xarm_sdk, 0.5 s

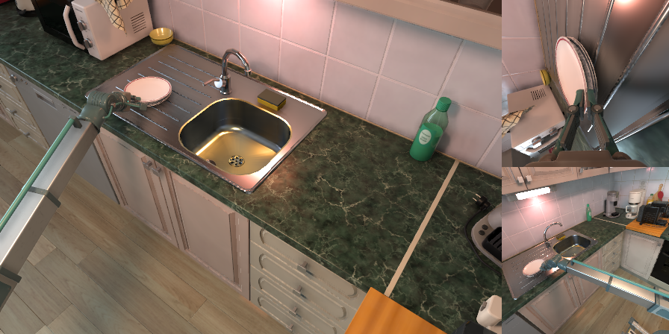R 1041 390 44, 75 31 -58, -54 -22 -81, 3. Base. Camera 369 -672 959, 54 40 -74, 60 -80 0
arm.set_servo_cartesian([1040.8, 390.0, 43.9, -125.6, 0.1, -67.7])
arm.set_gripper_position(26)
base.move(0.0, 0.0, 0.0)

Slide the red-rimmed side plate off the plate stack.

arm.set_servo_cartesian([1038.6, 389.9, 47.4, -118.0, 0.1, -67.7])
arm.set_gripper_position(0)
base.move(-0.1, 0.0, 0.0)
